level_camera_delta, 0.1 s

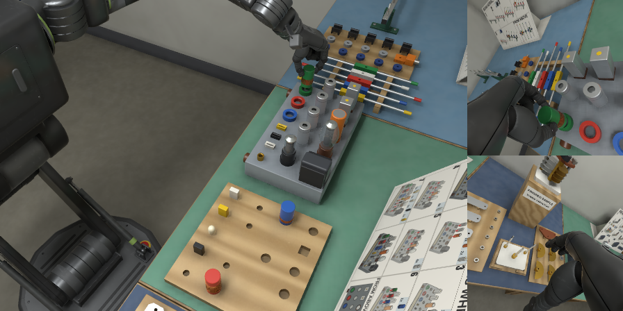R -328 559 101, 0 100 0, 72 0 -70, 96, tips 15 -12 123, 21 106 124, 4 106 125, -13 107 122, -28 104 102. L 188 693 860, 2 100 3, -96 3 -29, 13, tips 17 -28 124, 17 -66 125, 7 -45 63, -10 -43 56, -22 -42 51. Base. Camera 807, 0 77 64, 100 1 0

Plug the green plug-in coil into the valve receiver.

L499503500500500499487t502480493i501521493m500500500r500500500l500500500
